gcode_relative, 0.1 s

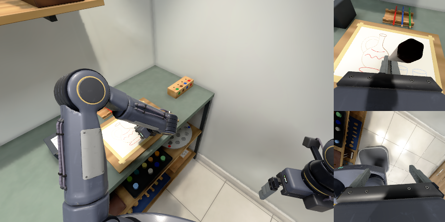R 241 -271 165, 0 0 -100, 0 -100 0, 110. L 487 248 40, 30 72 -63, 92 -39 0, 6. Base. Camera 51 16 627, 69 14 -71, 20 -98 0

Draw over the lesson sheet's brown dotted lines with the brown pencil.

T2 G91 G1 X-1.6 Y-1.9 Z0.0 A0.0 B0.0 C0.0 S0.0
